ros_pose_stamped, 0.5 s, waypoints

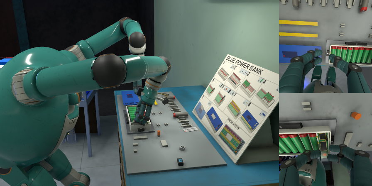R 428 -116 48, -39 -8 -92, 21 -98 -1, 16, tips 0 -19 130, 12 16 132, -12 11 129. L 419 98 98, 0 0 -100, 19 -98 1, 17, tips 0 17 145, 12 -16 146, -12 -17 146. Base. Camera 512 -1047 481, -7 94 -32, 100 7 -2
right_pose: {position: {x: 0.4279, y: -0.1160, z: 0.0481}, orientation: {x: 0.974, y: 0.104, z: -0.202, w: 0.017}}
right_gripper: {position: 0.0155}
right_thumb: {thumb_x: 0.0000, thumb_y: -0.0191, thumb_z: 0.1302}
right_index: {index_x: 0.0115, index_y: 0.0160, index_z: 0.1317}
right_middle: {middle_x: -0.0115, middle_y: 0.0111, middle_z: 0.1289}
left_pose: {position: {x: 0.4185, y: 0.0977, z: 0.0985}, orientation: {x: 0.995, y: 0.097, z: 0.001, w: 0.003}}
left_gripper: {position: 0.0167}
left_thumb: {thumb_x: 0.0000, thumb_y: 0.0172, thumb_z: 0.1447}
left_index: {index_x: 0.0115, index_y: -0.0164, index_z: 0.1460}
left_middle: {middle_x: -0.0115, middle_y: -0.0168, middle_z: 0.1460}
base: {forward: 0.0000, left: 0.0000, turn_left: 0.000}

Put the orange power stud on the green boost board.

right_pose: {position: {x: 0.4548, y: -0.1559, z: 0.0685}, orientation: {x: 0.945, y: 0.287, z: -0.152, w: 0.041}}
right_gripper: {position: 0.0264}
right_thumb: {thumb_x: 0.0000, thumb_y: -0.0224, thumb_z: 0.1292}
right_index: {index_x: 0.0115, index_y: 0.0215, index_z: 0.1308}
right_middle: {middle_x: -0.0115, middle_y: 0.0200, middle_z: 0.1299}
left_pose: {position: {x: 0.4188, y: 0.0966, z: 0.0985}, orientation: {x: 0.995, y: 0.097, z: 0.001, w: 0.003}}
left_gripper: {position: 0.0141}
left_thumb: {thumb_x: 0.0000, thumb_y: 0.0166, thumb_z: 0.1455}
left_index: {index_x: 0.0115, index_y: -0.0156, index_z: 0.1468}
left_middle: {middle_x: -0.0115, middle_y: -0.0158, middle_z: 0.1467}
base: {forward: 0.0000, left: 0.0002, turn_left: 0.000}
